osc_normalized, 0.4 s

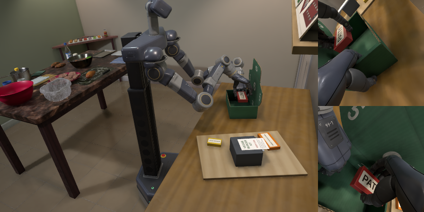R 539 0 102, 3 -22 -97, 99 11 0, 49, tips 15 12 125, 21 76 125, 4 76 125, -13 75 121, -27 91 109. L 523 113 17, 5 -4 -100, -3 100 -4, 6, tips 17 -41 123, 21 -62 125, 4 -62 125, -13 -62 121, -28 -63 109. Base. Camera 417 -1291 752, -27 83 -48, 96 24 -11

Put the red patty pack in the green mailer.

[0.005, -0.001, -0.411, 0.000, 0.000, 0.000, 0.28, 0.000, 0.000, 0.000, 0.000, 0.000, 0.000, 0.000, 0.000, 0.000, 0.000, 0.000, 0.000, 0.000, 0.000, 0.000, 0.000, 0.000, 0.000, 0.000, 0.000, 0.000, 1.00, 0.000, 0.000, 0.000, 0.000, 0.000, 0.000, 0.000, 0.000, 0.000, 0.000, 0.000, 0.000, 0.000, 0.000, 0.000, 0.000, 0.000, 0.000]
